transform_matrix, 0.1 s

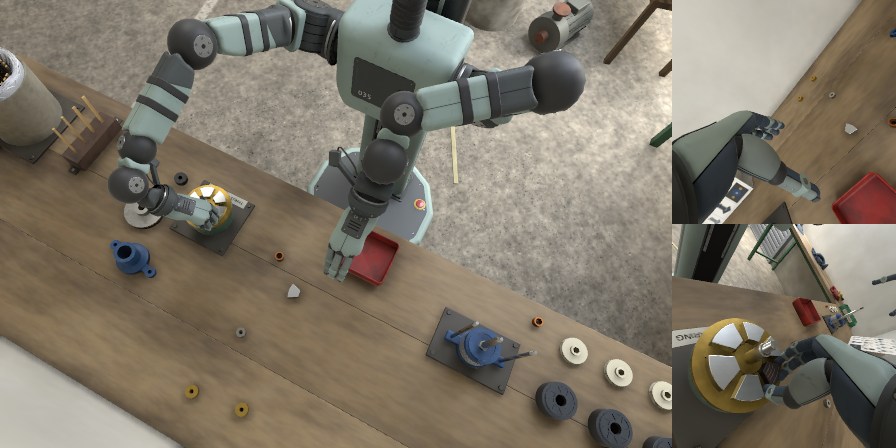R 555 -220 77, 0 1 -100, -39 92 1, 21, tips 13 18 104, 20 59 105, 5 45 105, -8 34 56. L 519 105 244, 0 0 -100, -100 0 0, 81, tips 13 10 103, 18 -89 104, 3 -89 105, -11 -90 102. Base. Camera 765 198 994, -35 -16 -92, -47 88 3
right matrix: -0.922 -0.388 0.004 0.555 -0.388 0.922 0.009 -0.220 -0.008 0.007 -1.000 0.077; gripper: 0.021; thumb: 0.013 0.018 0.104; index: 0.020 0.059 0.105; middle: 0.005 0.045 0.105; ring: -0.008 0.034 0.056
left matrix: 0.000 -1.000 -0.002 0.519 -1.000 0.000 0.000 0.105 0.000 0.002 -1.000 0.244; gripper: 0.081; thumb: 0.013 0.010 0.103; index: 0.018 -0.089 0.104; middle: 0.003 -0.089 0.105; ring: -0.011 -0.090 0.102
base: 0.000 0.000 0.000

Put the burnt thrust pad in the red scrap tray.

right matrix: -0.924 -0.384 0.001 0.554 -0.384 0.923 0.008 -0.221 -0.004 0.007 -1.000 0.074; gripper: 0.005; thumb: 0.013 0.030 0.102; index: 0.020 0.054 0.104; middle: 0.005 0.043 0.103; ring: -0.008 0.034 0.054
left matrix: 0.000 -1.000 -0.001 0.519 -1.000 0.000 0.000 0.104 0.000 0.001 -1.000 0.244
base: 0.000 0.000 -0.001
